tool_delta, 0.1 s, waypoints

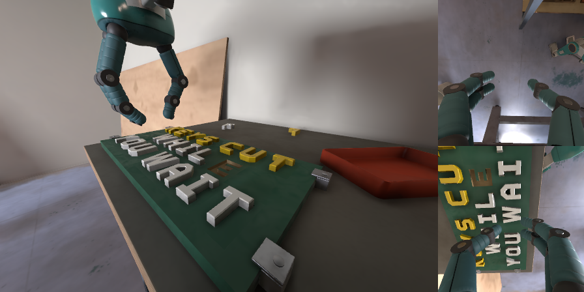R -99 26 224, 0 100 1, -69 0 -73, 31, tips 0 -25 145, 12 24 147, -12 24 147. L -546 -23 268, 0 100 0, 70 0 -71, 56, tips 0 37 145, 12 -35 147, -12 -36 146. Base. Camera 130, 0 34 94, 100 0 0

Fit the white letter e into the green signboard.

R500500500499500500499t500500500i500501500m500501500 L501500499500500500499t500500500i500499500m500500500 B491484508
